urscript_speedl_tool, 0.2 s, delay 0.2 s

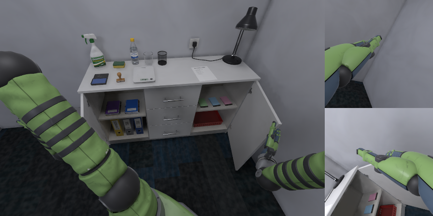R 455 597 419, -17 24 96, 99 2 17, 53, tips 91 93 100, 26 158 117, 4 164 129. L -570 580 480, -29 36 89, 93 34 16, 31, tips 63 -122 85, 27 -162 112, 4 -174 119. Camera 1446, 0 71 70, 100 0 0

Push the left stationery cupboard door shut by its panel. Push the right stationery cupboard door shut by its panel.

speedl(in_tool([-0.011, 0.010, 0.004, 0.03, 0.01, 0.02]), a=5) # right
rq_move(187) # right
set_thumb([-0.010, 0.007, -0.003]) # right
set_index([0.000, 0.000, 0.000]) # right
set_middle([0.000, 0.000, 0.000]) # right
speedl(in_tool([-0.002, 0.006, -0.002, -0.05, 0.00, 0.00]), a=5) # left
rq_move(188) # left
set_thumb([0.000, 0.000, 0.000]) # left
set_index([0.000, 0.000, 0.000]) # left
set_middle([0.000, 0.000, 0.000]) # left
